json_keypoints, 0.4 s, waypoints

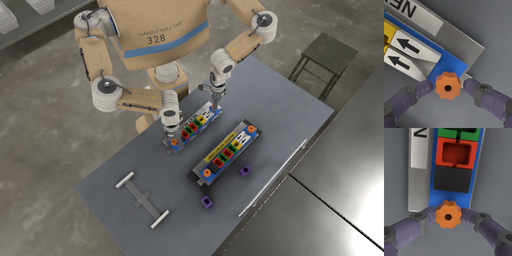R 404 -163 55, 0 0 -100, 94 34 0, 21, tips 0 -19 145, 0 19 146. L 331 102 56, -1 0 -100, -78 62 1, 34, tips 0 25 146, 0 -25 146. Base. Camera 862 -329 1062, -42 24 -88, 49 87 0
{"right": {"points": [404.6, -162.6, 174.8, 385.0, -169.6, 54.8, 423.3, -155.6, 54.7], "thumb": [0.0, -18.8, 145.3], "index": [0.0, 18.6, 146.1]}, "left": {"points": [331.2, 101.9, 176.0, 309.6, 118.9, 56.2, 351.6, 85.5, 55.8], "thumb": [0.0, 25.4, 145.5], "index": [0.0, -24.9, 146.5]}, "base": [0.0, 0.0, 0.000]}

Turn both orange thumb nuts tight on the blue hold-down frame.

{"right": {"points": [405.2, -163.1, 176.0, 389.6, -160.8, 56.1, 420.1, -165.6, 56.0], "thumb": [0.0, -19.9, 145.3], "index": [0.0, 19.6, 146.1]}, "left": {"points": [331.0, 102.8, 175.9, 308.2, 106.6, 56.0, 352.5, 99.2, 55.7], "thumb": [0.0, 21.4, 145.5], "index": [0.0, -19.9, 146.5]}}
